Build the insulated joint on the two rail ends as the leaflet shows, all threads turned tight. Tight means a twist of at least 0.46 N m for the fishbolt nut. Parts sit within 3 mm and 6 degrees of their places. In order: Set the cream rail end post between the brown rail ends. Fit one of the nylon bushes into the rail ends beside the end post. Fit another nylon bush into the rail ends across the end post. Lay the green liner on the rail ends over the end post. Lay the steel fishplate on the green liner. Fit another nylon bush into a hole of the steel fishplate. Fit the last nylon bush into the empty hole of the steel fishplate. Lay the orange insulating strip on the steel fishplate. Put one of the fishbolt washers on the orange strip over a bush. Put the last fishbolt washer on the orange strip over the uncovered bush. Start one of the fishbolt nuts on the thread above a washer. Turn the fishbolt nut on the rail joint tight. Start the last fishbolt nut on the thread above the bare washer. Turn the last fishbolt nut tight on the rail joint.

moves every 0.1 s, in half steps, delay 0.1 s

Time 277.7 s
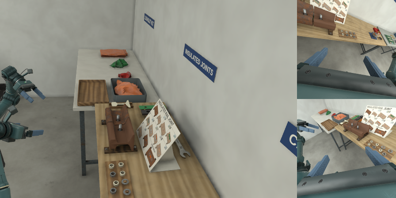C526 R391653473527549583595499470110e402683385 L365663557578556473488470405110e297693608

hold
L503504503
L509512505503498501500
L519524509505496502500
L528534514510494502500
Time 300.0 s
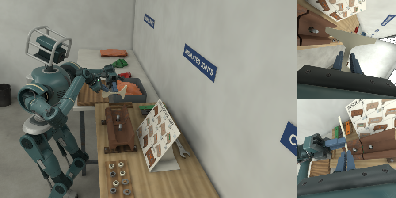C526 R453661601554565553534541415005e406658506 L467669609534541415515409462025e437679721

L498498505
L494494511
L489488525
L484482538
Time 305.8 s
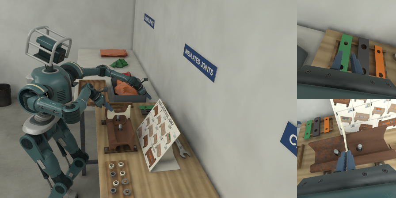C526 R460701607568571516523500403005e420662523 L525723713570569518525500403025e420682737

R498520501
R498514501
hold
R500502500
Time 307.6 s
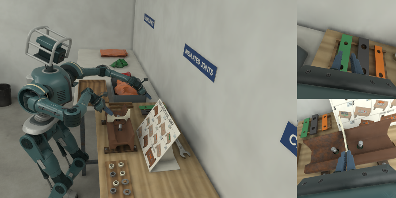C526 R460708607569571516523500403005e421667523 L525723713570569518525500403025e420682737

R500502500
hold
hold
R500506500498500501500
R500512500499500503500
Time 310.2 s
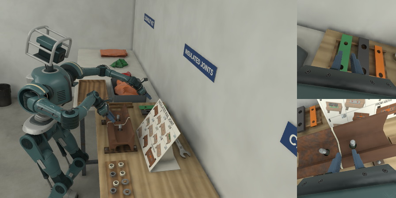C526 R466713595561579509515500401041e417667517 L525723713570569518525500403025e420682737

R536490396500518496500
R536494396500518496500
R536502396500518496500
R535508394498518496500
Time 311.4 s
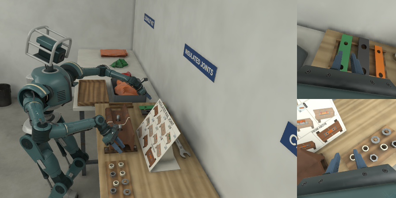C526 R486726533566574485478500402041e392674495 L525723713570569518525500403025e420682737

R505548482499504498500
R502536495e503508503
R500520500
R500508500
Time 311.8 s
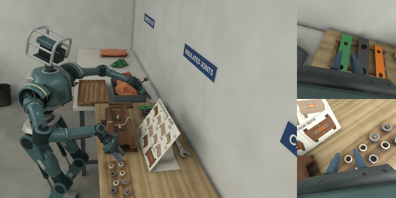C526 R487735531566573484477500403041e392677495 L525723713570569518525500403025e420682737

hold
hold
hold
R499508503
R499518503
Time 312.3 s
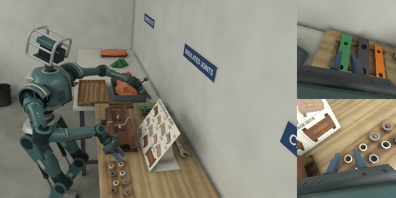C526 R487735531566573484477500403041e392677495 L525723713570569518525500403025e420682737

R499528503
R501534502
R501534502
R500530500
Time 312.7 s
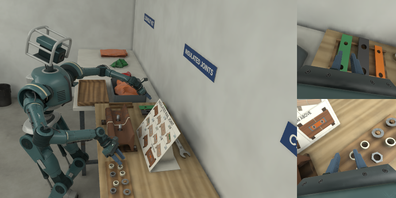C526 R487742531566573484477500403041e393680496 L525723713570569518525500403025e420682737

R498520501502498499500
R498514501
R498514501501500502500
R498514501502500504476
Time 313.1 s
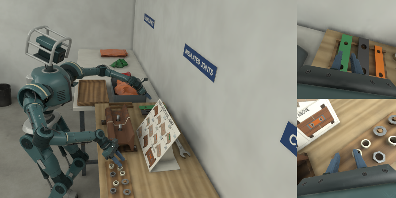C526 R487744532568572484477500403041e393681496 L525722713570569518525500403025e420682737

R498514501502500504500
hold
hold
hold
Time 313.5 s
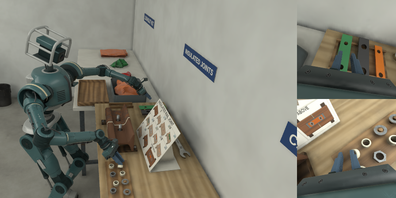C526 R487744532567573485478500403017e393682497 L525723713570569518525500403025e420682737

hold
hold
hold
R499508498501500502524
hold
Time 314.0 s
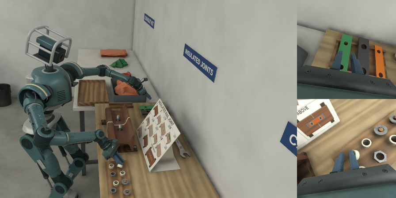C526 R487744532567573485478500403018e393682497 L525723713570569518525500403025e420682737

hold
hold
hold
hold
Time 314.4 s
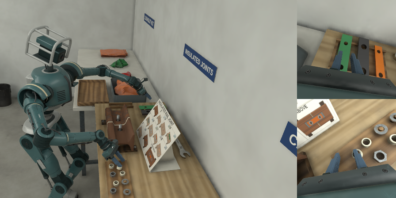C526 R487745532567573485478500403041e393682497 L525723713570569518525500403025e420682737

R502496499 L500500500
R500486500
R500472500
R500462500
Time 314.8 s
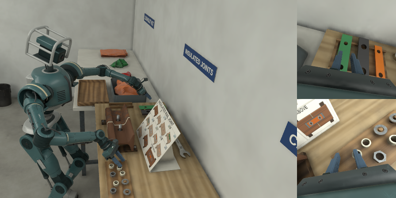C526 R487743532566573485478500403041e392681496 L525723713570569518525500403025e420682737

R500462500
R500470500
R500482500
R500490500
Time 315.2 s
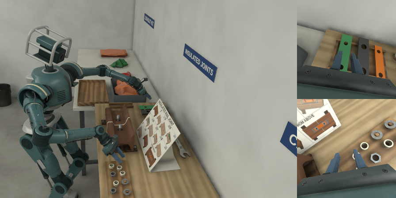C526 R487736532566573485478500403041e392678495 L525723713570569518525500403025e420682737

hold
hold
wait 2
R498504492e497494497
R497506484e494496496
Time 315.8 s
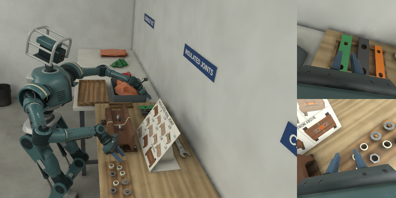C526 R487735532566573485478500403041e391677495 L525723713570569518525500403025e420682737

R496512473500502500500e489502494
R494520468e486504493
R495526474
R497530484
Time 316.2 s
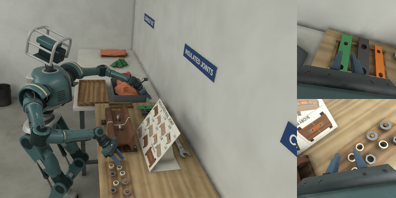C526 R486739526566573484477500403041e389678494 L525723713570569518525500403025e420681737

R499530494
R499526498
R500518500
R500510500
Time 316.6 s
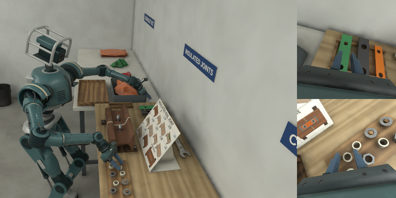C526 R485744524566573484477500403041e389681494 L525723713570569518525500403025e420681737

hold
R499502503
R501500502500500500476
R500500500
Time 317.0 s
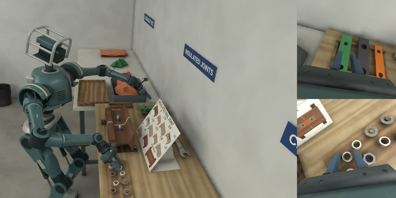C526 R485746525566573484477500403041e389681494 L525723713570569518525500403025e420681737

hold
hold
hold
hold
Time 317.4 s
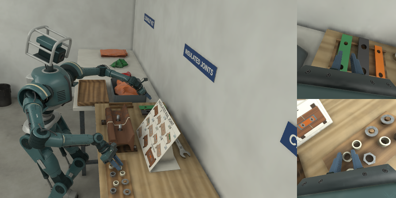C526 R485745524566573484477500403028e389681494 L525723713570569518525500403025e420681737

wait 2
R500492500
R501480502
R500458509499498498500
R498440519500496500500
R499428536500494500500e505464498
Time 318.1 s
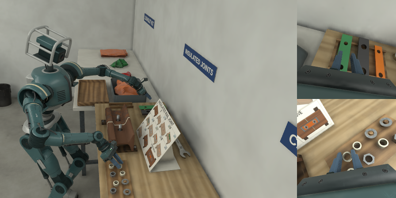C526 R485739526567573485478500403028e388678493 L525723713570569518525500403025e420681737

R497424552500490500500
R497422565500488500500
R494426573500486500500
R494434582500484500500
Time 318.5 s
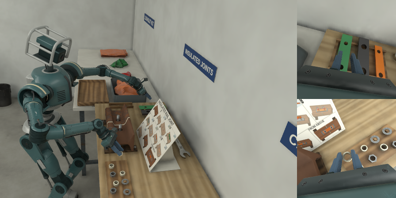C526 R484722538568573490485500401028e391671494 L525723713570569518525500403025e420682737

R493446587500482500500
R492460594501482502500e539480524
R491472601501480502500e542482529
R490480603500480500500e547490536
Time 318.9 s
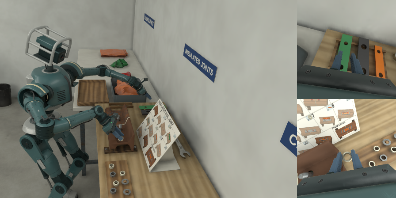C526 R483712557568573499498500400028e400667500 L525722713570569518525500403025e420681737

R488488604500480500500e548496537
R488490604500478500500e545494541
R486494603500478500500e548496546
R486504594500482500500e542504544
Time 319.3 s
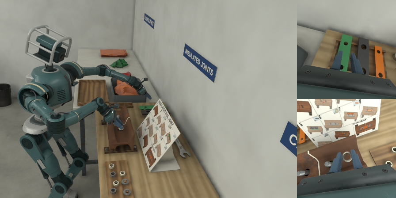C526 R480709580567573510515500401028e410666509 L525723713570569518525500403025e420681737

R488510580502484499500e534502541
R492522554502488499500e523512527
R495520528500494500500
R499516512
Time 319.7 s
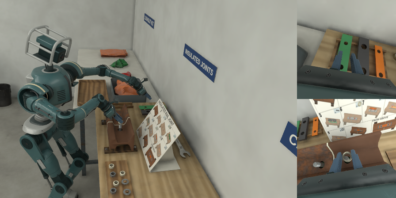C526 R478712595566573517524500403028e416668515 L525723713570569518525500403025e420682737

R499508503
R500504500
hold
hold
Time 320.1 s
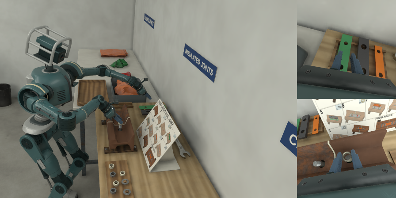C526 R478713596566573517525500403028e416669516 L525723713570569518525500403025e420681737

hold
R500502500
R500506500
R500512500
R500516500
R500524500502498499500
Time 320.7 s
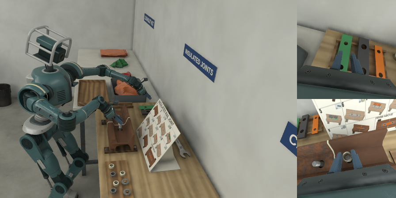C526 R478715596566573517525500403028e416670516 L525723713570569518525500403025e420681737

R498530501
R499534498500500500500
R500536500
R500532500
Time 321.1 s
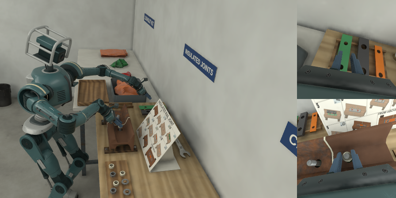C526 R478722596566573518525500403028e415674516 L525723713570569518525500403025e420681737

R500528500
R500520500
R500510500e501500502
R500504500e503492501
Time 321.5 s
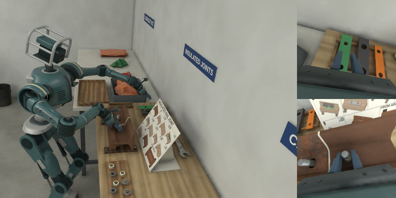C526 R478727596566573518525500403028e415677516 L525723713570569518525500403025e420681737

Re503496501 Le500498500
hold
hold
R500500500500500500510
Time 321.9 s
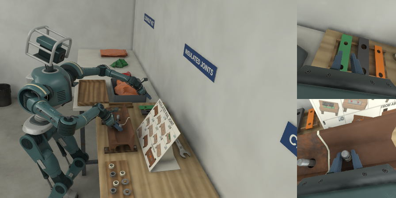C526 R478727596566573518525500403028e415676516 L525722713570569518525500403025e420681737

R500500500500500500508
hold
hold
hold
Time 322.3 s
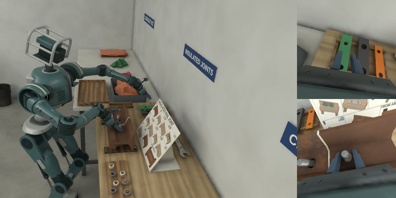C526 R478727596566573518525500403036e415676516 L525723713570569518525500403025e420681737

hold
R500484500
R499464498
R498442492500502500500
R500430480500506500505
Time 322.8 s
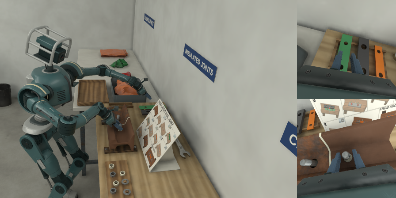C526 R477722595566573518525501403036e415673515 L525723713570569518525500403025e420681737

R500442452500512500500
R500464423500516500500e465474457
R499486402500522500500e453484449
R498498389500526500500e445496446
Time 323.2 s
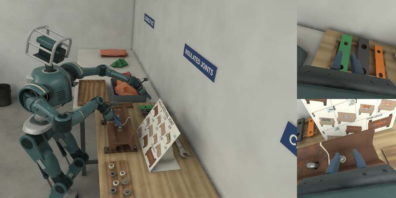C526 R478711583568573511516500401041e408667507 L525723713570569518525500403025e420681737

R495508383500526500500e439504449
R495512383500526500500e438504451
R494514386500526500500
R492520387498526501500
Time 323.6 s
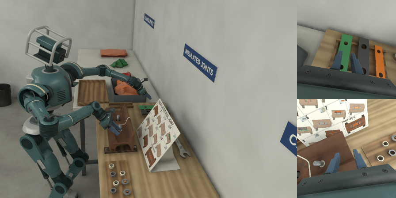C526 R476713558569573498496501400041e395668496 L525723713570569518525500403025e420681737

R490534397498524501500
R491550407500522500500
R491566418500518500500e462520484
R493574431500516500500e473518490
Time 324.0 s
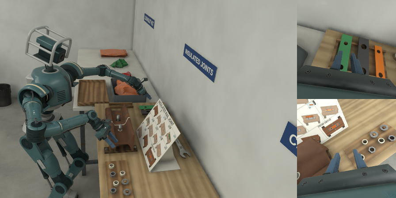C526 R474722536567573486479500402041e384672491 L525723713570569518525500403025e420681737

R494564452500512500500
R495550469500508500500
R498528486
R500512496
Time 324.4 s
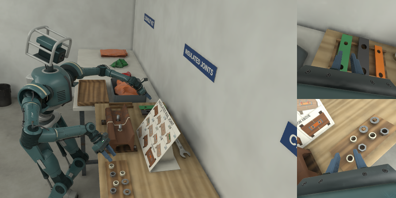C526 R473735527565573481471501404041e381676490 L525723713570569518525500403025e420681737

hold
hold
R498500501
hold
hold
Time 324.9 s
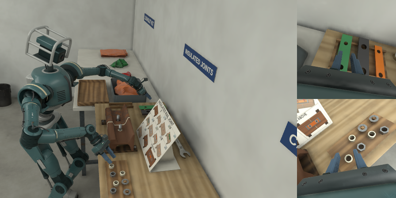C526 R473735527566573481471500404041e381676490 L525723713570569518525500403025e420681737

hold
R502508499
R502518499
R501528502
R501534502498500501500
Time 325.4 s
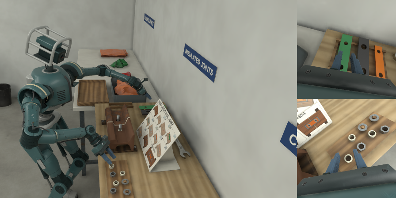C526 R473738527566573481471501404041e382677490 L525723713570569518525500403025e420681737

R500532500
R500528500
R500520500
R500512500
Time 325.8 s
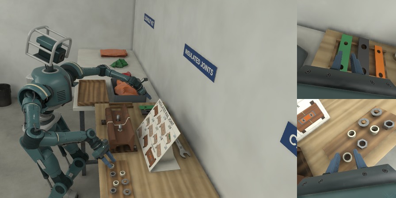C526 R473744527565573480471500404041e383680491 L525723713570569518525500403025e420681737

R500504500
hold
R500500500500500500476
hold
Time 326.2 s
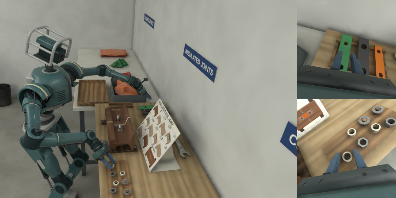C526 R473745527565573480471500404041e383680491 L525723713570569518525500403025e420681737

hold
hold
hold
hold
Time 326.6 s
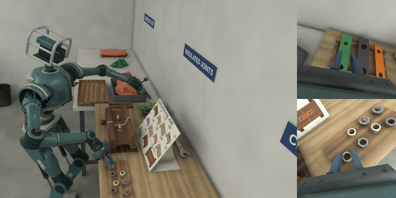C526 R473745527565573480471500404028e383680491 L525723713570569518525500403025e420681737

R500490500
R500478500
R501456506500498500500
R500434515500496500500e500466496
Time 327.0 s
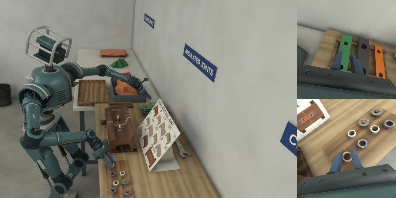C526 R473740527565573481472500404028e383679491 L525723713570569518525500403025e420681737

R503418530500494500500
R504410542500490500500
R503414556501486502500
R505424568500484500500
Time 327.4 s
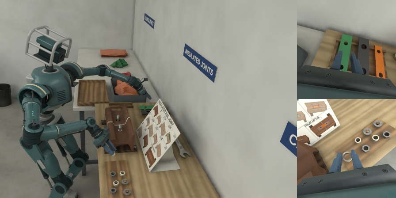C526 R474722536566573486479500402028e385671491 L525723713570569518525500403025e420681737

R506442585500482500500
R505460597500478500500e552482527
R502474605500476500500e554484532
R502482609500474500500e556492536
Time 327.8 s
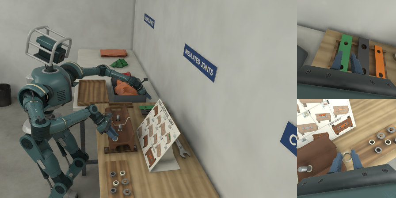C526 R475712556568573496494500400028e395667496 L525723713570569518525500403025e420681737

R501488612500474500500e559492543
R499490613502474499500
R496492612502474499500
R496496612501474502500
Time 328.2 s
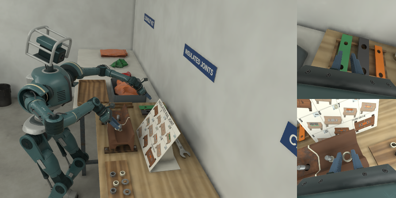C526 R474710581567573509514500401028e407667506 L525723713570569518525500403025e420681737

R496498612500474500500e553494559
R492498612500474500500
R489498611500474500500
R489500611502474499500
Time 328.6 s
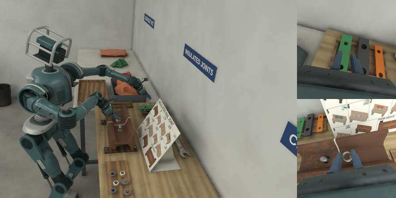C526 R473709605564574522533500406028e419666520 L525723713570569518525500403025e420681737

R489506602502476499500
R490508588500480500500e530504557
R491514561500486500500e521504541
R494518536500492500500e510506522
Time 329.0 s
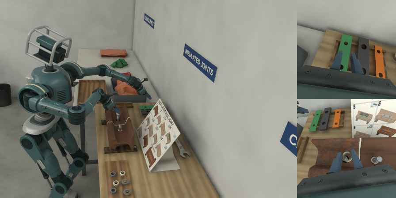C526 R471711624560573531547500411028e425667532 L525723713570569518525500403025e420681737

R499516512
R499508503
hold
hold
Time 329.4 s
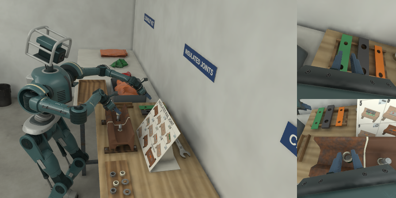C526 R470713625560574532548500412028e426668533 L525723713570569518525500403025e420681737

hold
R502502499
R502506499502498499500
R500512500
R500516500
R500522500
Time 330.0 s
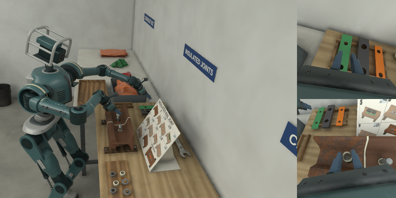C526 R471715625560573533548500413028e425670533 L525723713570569518525500403025e420681737

R500530500
R500534500
R500536500
R500534500
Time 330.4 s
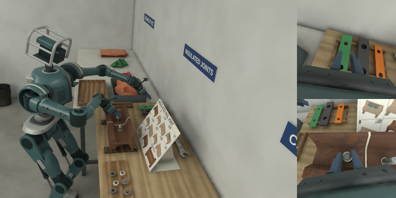C526 R471722625560573533548500412028e425675533 L525723713570569518525500403025e420681737

R500528500
R500518500
R500510500
hold
